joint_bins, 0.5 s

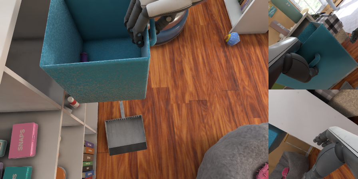R joints 13 32 -49 81 -14 34 139, 605 1 380, -13 99 10, 99 13 -6, 136, tips 21 -15 175, 30 148 177, 6 149 178, -18 150 173, -40 147 146. L joints 51 87 -39 110 -68 55 144, 647 476 791, 27 -8 -96, -60 77 -23, 1, tips 22 -56 174, 30 -78 176, 6 -77 177, -18 -76 172, -39 -81 155. Torso joints 20. Camera 909 678 1195, -27 -25 -93, -68 74 0

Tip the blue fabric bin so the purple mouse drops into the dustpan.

128 128 128 128 128 128 128 255 128 128 128 128 128 128 128 128 128 128 128 128 128 128 128 132 123 130 128 114 140 127 0 128 128 128 128 129 128 128 128 128 128 128 128 128 128 128 128
